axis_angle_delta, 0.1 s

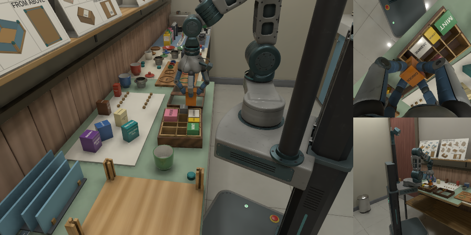R 361 -34 155, 1 0 -100, 90 44 1, 40, tips 0 -29 156, 27 0 156, 0 30 157, -27 0 156. Base. Camera -86 760 600, 47 -70 -54, -84 -54 -2

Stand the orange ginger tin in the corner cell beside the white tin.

position: -1.1 -0.8 -0.2; rotation: 0.02 0.33 0.94 2.1; gripper: 2.5; thumb: 0.0 0.8 -0.3; index: -1.0 0.0 -0.4; middle: 0.0 -1.3 -0.5; ring: 1.0 0.0 -0.4
base: 0.0 0.0 0.0
